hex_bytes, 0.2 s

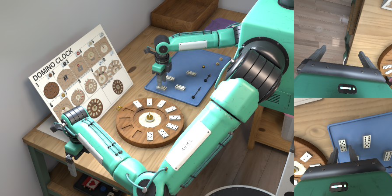R 50 1105 1455, 0 100 0, 49 1 87, 34. L -247 1034 894, 0 100 0, 49 0 87, 110. Base. Camera 1155, -1 64 77, 100 2 0

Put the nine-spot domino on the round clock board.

80080085C800800800B11800800800800800800000800800800
